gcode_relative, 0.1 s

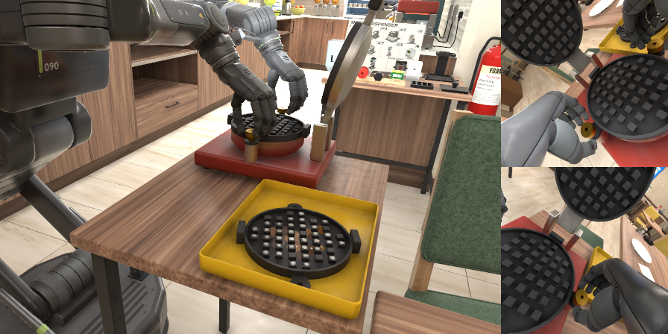R 519 73 865, -1 0 -100, 100 -3 -1, 30, tips 15 24 124, 22 69 125, 4 69 125, -12 70 122, -27 72 110. L 518 282 864, 0 0 -100, -95 32 1, 33, tips 15 -23 125, 21 -73 125, 4 -70 125, -13 -70 121, -28 -72 109. Base. Camera 784 -611 1116, -33 85 -42, 92 38 5

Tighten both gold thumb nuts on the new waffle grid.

T1 G91 G1 X0.6 Y-0.1 Z0.0 A0.2 B-0.1 C9.5 S30.4
T2 G91 G1 X0.3 Y0.0 Z0.1 A0.0 B0.1 C9.4 S32.2
T2 M100 (index) 0.1 1.5 0.0
